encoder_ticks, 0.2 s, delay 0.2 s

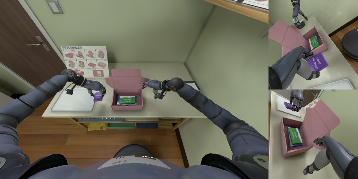R joints 34 43 -46 114 51 -58 6, 506 -109 926, 10 10 -99, 69 71 14, 96, tips 15 -12 123, 21 106 124, 4 106 125, -12 106 122, -28 105 102. L joints 46 57 -53 90 100 -68 -63, 501 265 901, 0 0 -100, -12 99 0, 53, tips 15 -12 125, 21 -80 126, 5 -81 126, -12 -81 122, -28 -77 109. Torso joints 744. Base. Head 0 52. Camera 125 0 1448, 62 0 -79, 0 -100 0
2432,2536,1530,3343,2627,1383,2111,96,15,-12,123,21,106,124,4,106,125,-12,106,122,-28,105,102,2568,2692,1440,3076,3181,1269,1327,53,15,-12,125,21,-80,126,5,-81,126,-12,-81,122,-28,-77,109,744,0,0,2048,2047,2639

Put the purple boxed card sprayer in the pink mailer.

2432,2536,1530,3343,2627,1383,2111,96,15,-12,123,21,106,125,4,106,125,-12,107,122,-28,104,102,2598,2575,1399,3122,3081,1282,1464,39,15,-42,119,21,-63,122,5,-71,124,-13,-77,121,-28,-76,109,744,0,0,2048,2046,2639
